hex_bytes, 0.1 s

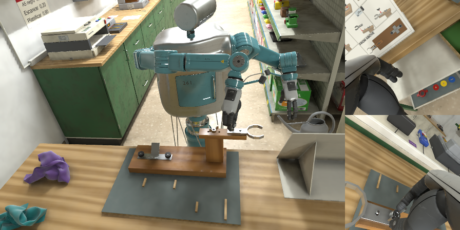R 140 595 730, 1 100 -1, -54 0 -84, 7, tips 14 31 124, 15 62 125, 6 44 71. L 433 730 978, -1 99 13, -5 -13 99, 96, tips 15 12 123, 21 -106 124, 4 -106 125. Base. Camera 812, -8 58 81, 99 13 0

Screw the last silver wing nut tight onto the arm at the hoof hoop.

8038028097EF8037DADCE7FE7BF8008008408008027FF816800800800800800800000800800800800800800800800800800800800
